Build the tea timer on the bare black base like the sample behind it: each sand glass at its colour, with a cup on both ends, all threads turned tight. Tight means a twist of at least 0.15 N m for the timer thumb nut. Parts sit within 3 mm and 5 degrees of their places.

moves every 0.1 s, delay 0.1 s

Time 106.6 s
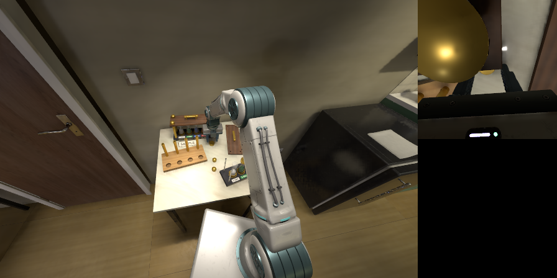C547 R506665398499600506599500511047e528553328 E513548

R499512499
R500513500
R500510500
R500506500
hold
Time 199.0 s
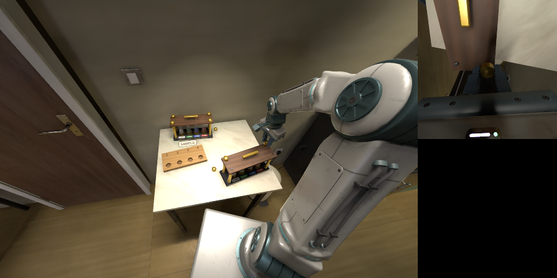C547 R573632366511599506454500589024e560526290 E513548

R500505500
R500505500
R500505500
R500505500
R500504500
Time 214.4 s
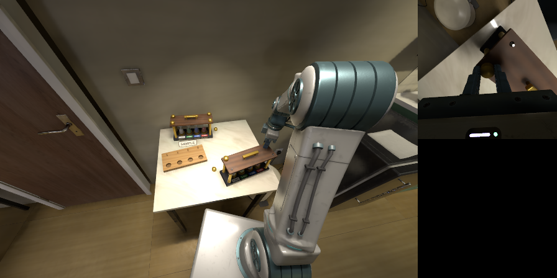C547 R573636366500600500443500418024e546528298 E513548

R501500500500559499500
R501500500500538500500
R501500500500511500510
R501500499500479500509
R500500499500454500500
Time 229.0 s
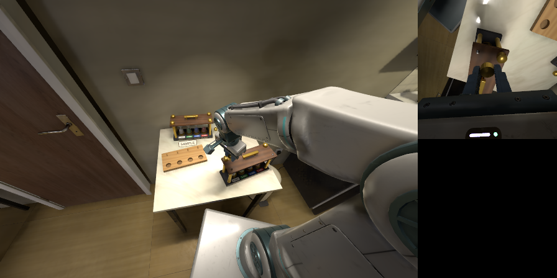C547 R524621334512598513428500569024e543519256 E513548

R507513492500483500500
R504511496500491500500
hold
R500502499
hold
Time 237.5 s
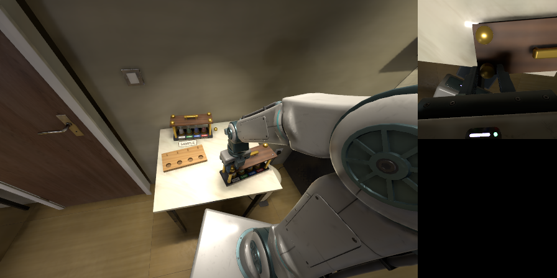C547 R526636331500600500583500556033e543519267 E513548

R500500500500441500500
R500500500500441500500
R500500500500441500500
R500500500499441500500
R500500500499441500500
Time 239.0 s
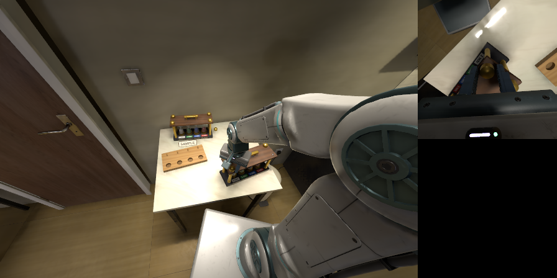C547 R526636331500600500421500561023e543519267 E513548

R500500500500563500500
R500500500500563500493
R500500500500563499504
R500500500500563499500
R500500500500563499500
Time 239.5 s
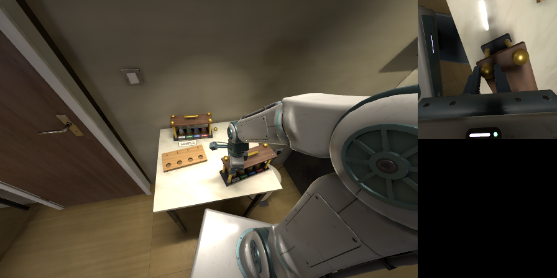C547 R526636331500600500521500598023e543519267 E513548

R500500500500563500500
R500500500500563500500
R500500500500563499500
R500500500500563499500
R500500500500563499500
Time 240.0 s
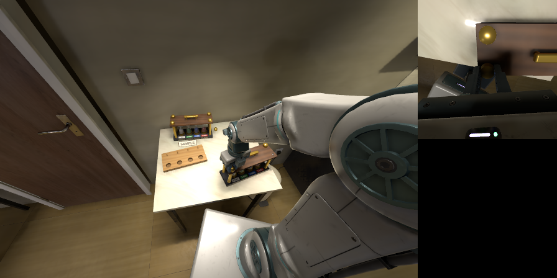C547 R526636331500600500594500534023e543519267 E513548

R500500500501563499500
R500500500501563499500
R500500500500563499500
R500500500500563500500
R500500500500563499500
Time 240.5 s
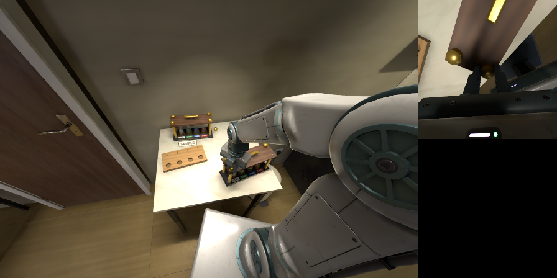C547 R526636331500600500563500423023e543519267 E513548

R500500500500563499500
R500500500500563500500
R500500500500564500500
R500500500500559500500
R500500500500538500500
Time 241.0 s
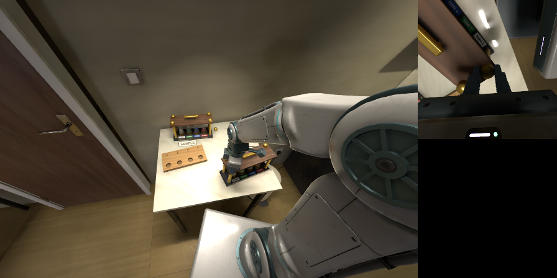C547 R526636331500600500458500409023e543519267 E513548

R500500500500511500510
R500500500500478500500
R500500500500453500500
R500500500500440500500
R500500500500437500500
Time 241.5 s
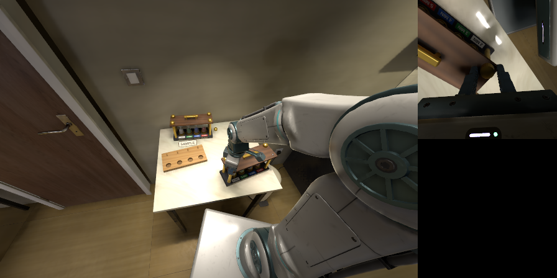C547 R526636331500600500467500405033e543519267 E513548

R500500500500437500500
R500500500500437500500
R500500500500437500500
R500500500499437500500
R501499500499437500500
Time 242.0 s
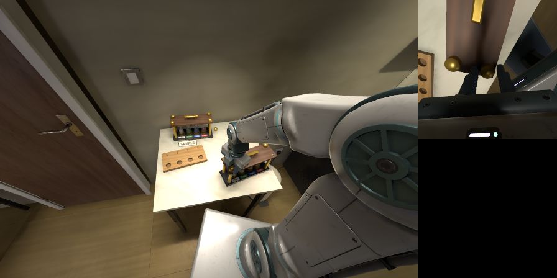C547 R526636331500600500578500438033e543519267 E513548

R501499500500437500500
R500500500500437501500
R500500500500437500500
R500500501500437500500
R500500500500437500500
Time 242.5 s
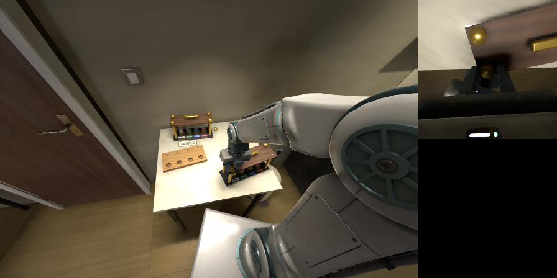C547 R526636331500600500590500544033e543519267 E513548

R500500500499437500500
R500500500499437500500
R500500500500437500500
R500500499500437501500
R500500499500437500500
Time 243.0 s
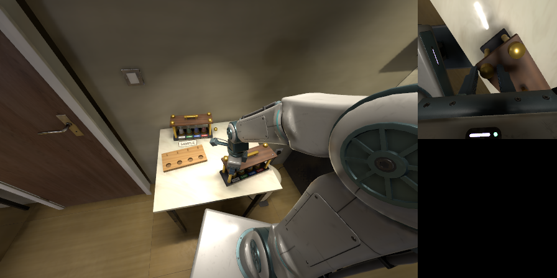C547 R526636331500600500499500600033e543519267 E513548

R500500500500437500500
R500500500500437500500
R500500500500441501500
R500500500500462500500
R500500500500485500500
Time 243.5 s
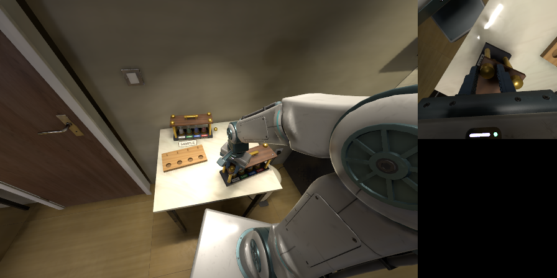C547 R526636331500600500416500554033e543519267 E513548

hold
hold
R501500500500525500485
R501499500500550500500
R501499500500562500500
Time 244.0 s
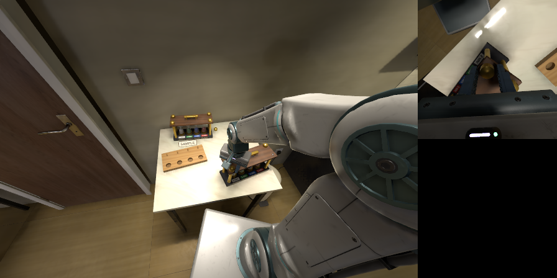C547 R526636331500600500421500562033e543519267 E513548

R500500500500563500500
R500500500500563499500
R500500500500563499500
R500500500500563500500
R500500501500563500493
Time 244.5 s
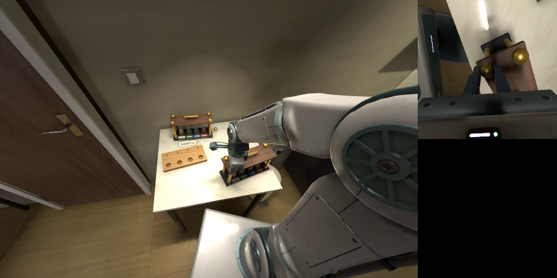C547 R526636331500600500521500598024e543519267 E513548

R500500501500563500504
R500501501500563500500
R500501501500563499500
R500501501500563499500
R500501501500564499500
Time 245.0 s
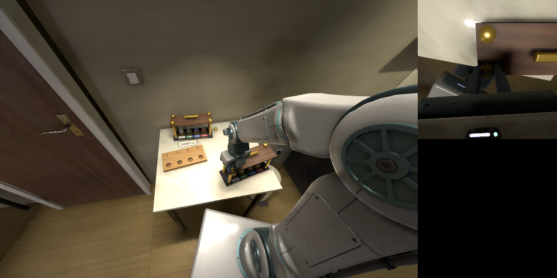C547 R526636331500600500597500524023e543519267 E513548

R500501501501564499500
R500501501501563499500
R501501501500563499500
R501501501500563500500
R501501501500563499500
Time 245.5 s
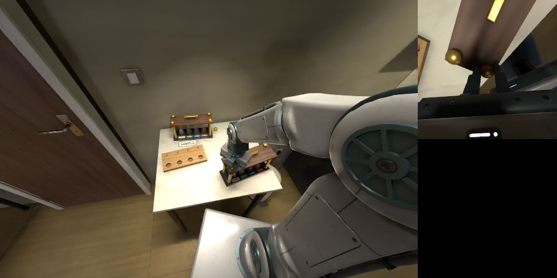C547 R526636331500600500571500430023e543519267 E513548

R501501501500563499500
R501501501500563499500
R501501500500563499500
R501501500500559499500
R501501500500538500500
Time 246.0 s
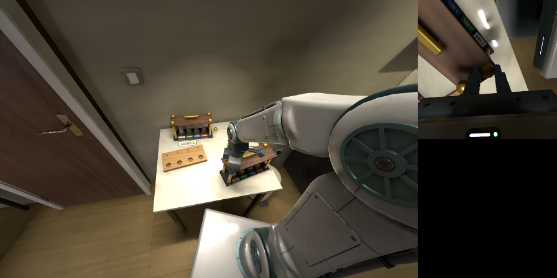C547 R526636331500600500458500409023e543519268 E513548

R501501500500512500510
R501501500500479500500
R500500500500454500500
R500500500500442500500
R500500500500440500500
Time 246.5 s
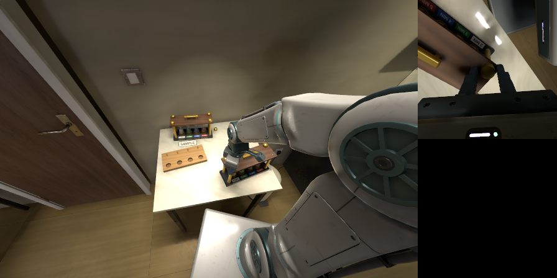C547 R526636331500600500476500403033e543519268 E513548

R501500500500440500500
R500500500500440501500
R500500500500440501500
R500500500500440500500
R500499500500440500500
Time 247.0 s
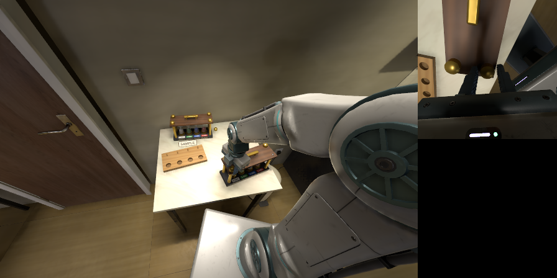C547 R526636331500600500574500432033e543519267 E513548

R500499500500440500500
R500500500500440500500
R500500500500440500500
R500500500499440500500
R500500500499440500500
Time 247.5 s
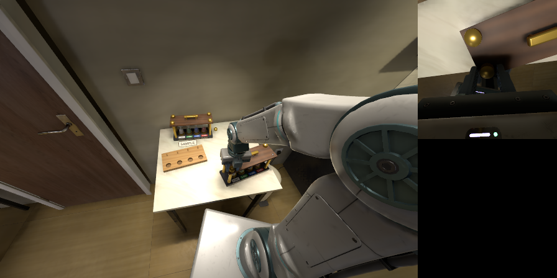C547 R526636331500600500598500522033e543519267 E513548

R500500500500440500500
R500500500500440500500
R500500500500440500500
R500500500500440500500
R500500500500440501500
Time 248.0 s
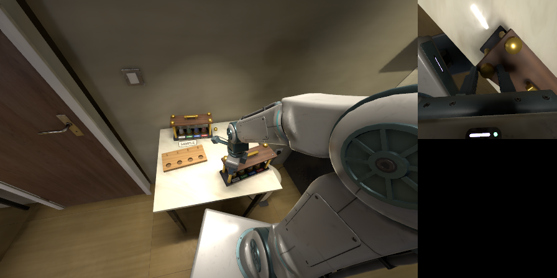C547 R526636331500600500517500599033e543519267 E513548

R501500500500440501500
R501500501500440500500
R500500500500440500500
R499500500500440500500
R500500500500444500500
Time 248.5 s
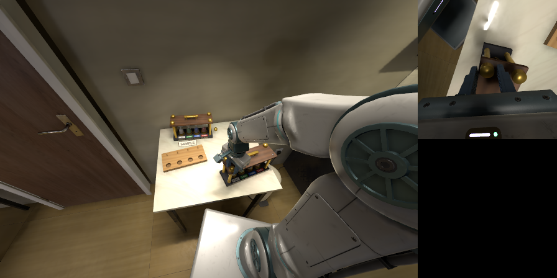C547 R526636331500600500422500562033e543519267 E513548

R500500500500464500500
R500500500500486500500
hold
R500500500500500500500
hold
hold
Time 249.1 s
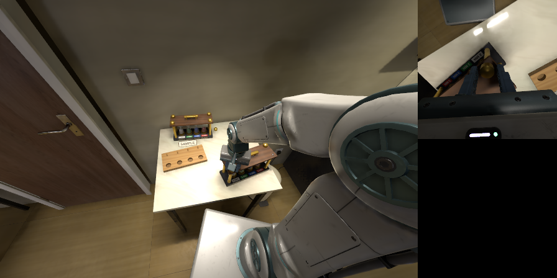C547 R526636331500600500403500524033e543519267 E513548

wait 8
R501500500
hold
hold
hold
hold
hold
R500499500e496500499
Re495500498
hold
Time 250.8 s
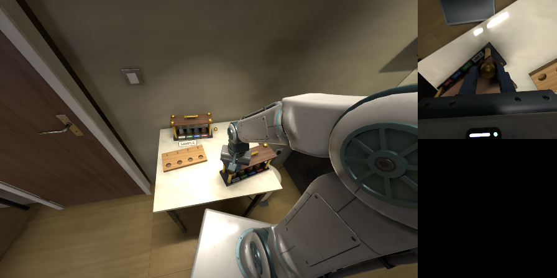C547 R526636331500600500403500524033e543519267 E513548

hold
Re495501498
hold
R500500500500505500485
R500499500500525500500
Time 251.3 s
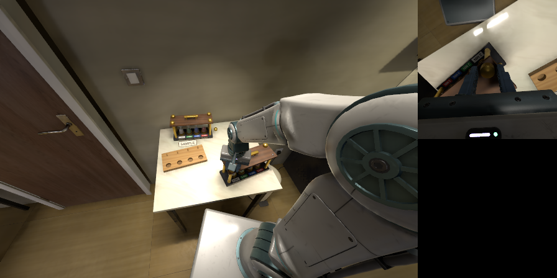C547 R526636331499600500403500526033e541519267 E513548

R500499500500546499500
R500499500500557499500
R500499500501559499500
R500499500501559500493e498500498
R500499500500558500504
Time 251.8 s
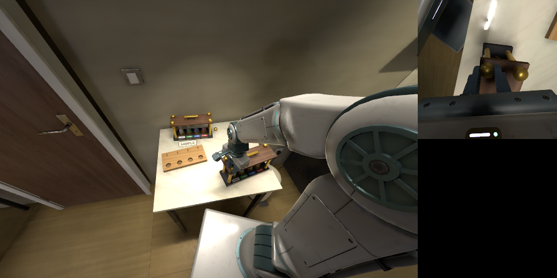C547 R526636331500600500459500591024e541519267 E513548

R500499500500564500500
R500499500501564500500e501500499
R500499500501559500500e504500500
R500499501500558500500e501501500
R500499501500558500500
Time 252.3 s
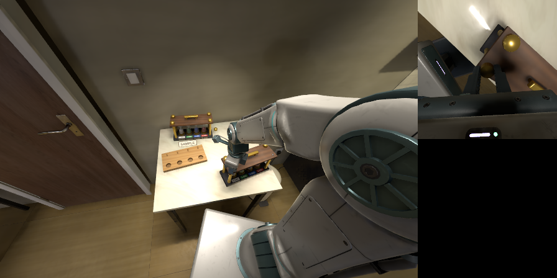C547 R526636331500600500562500578024e540519266 E513548

R500499501500558500500e494500499
R500499501501558500500e483500496
R500500501501559499500
R500500501501559499500
R501500501500559499500
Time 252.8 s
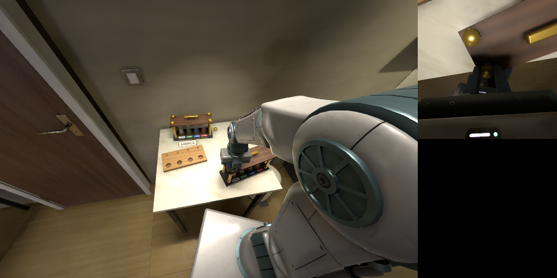C547 R526636331500600500599500486023e528520264 E513548

R501500501500558499500
R501500501500558499500
R501500501501558499500
R501500500500557499500
R502500500500551499500
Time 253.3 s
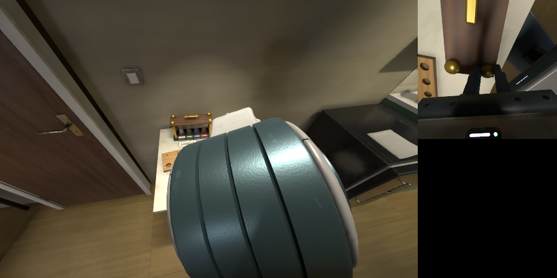C547 R526636331499600500539500408023e504528262 E513548

R502500500500544499500
R502500500500537499500
R502500500500531499500
R502500500500528499500
R502500500500527499500
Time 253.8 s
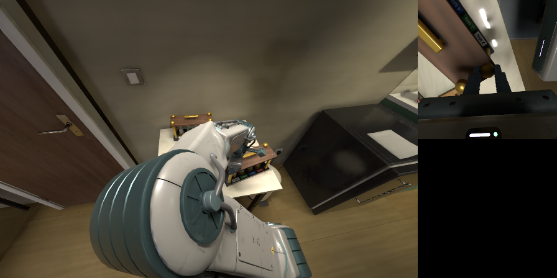C547 R526636331499600500475500403023e489537263 E513548

R502500500500528499500
R502500500499528499500
R502500500499528499500
R502500500500526499500
R500500500500490500500
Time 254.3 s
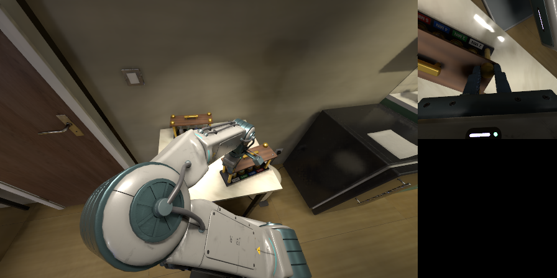C547 R526636331500600500433500426024e479546264 E513548

hold
hold
hold
hold
R501500500500503500500
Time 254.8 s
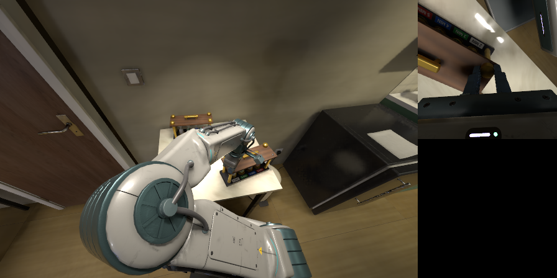C547 R526636331500600500446500416023e482543264 E513548

R501500500500508500500
R501500500500510500500
R500500500500508500500
R500500500500505500500
hold
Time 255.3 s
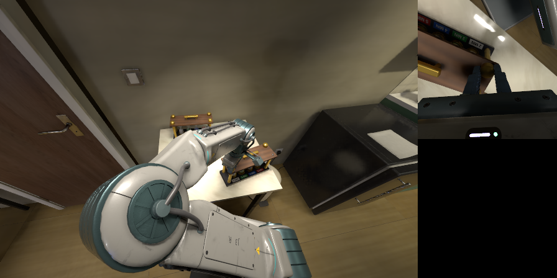C547 R526636331499600500437500422024e480545264 E513548

hold
R500500500500501500512
hold
hold
hold
R501498500
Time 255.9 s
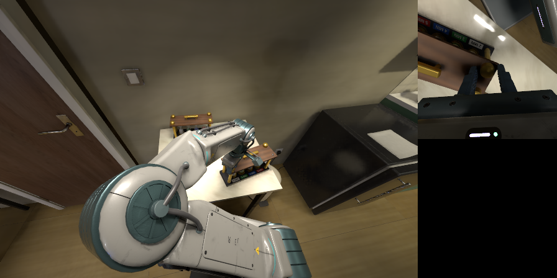C547 R526636331500600500436500423036e480545264 E513548

R501490500
R500480502500499500500
R499473511500491500500
R497471524499482499500
R497478535498472498500
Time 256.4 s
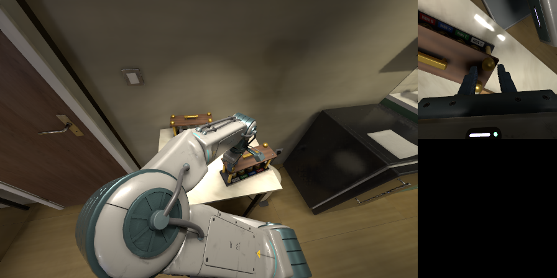C547 R526628334500600500443500418036e483542264 E513548

R497486540498465497500
R497493540499461498500
R497496538500460498500
R497497536500461497500
R497498535501461497500
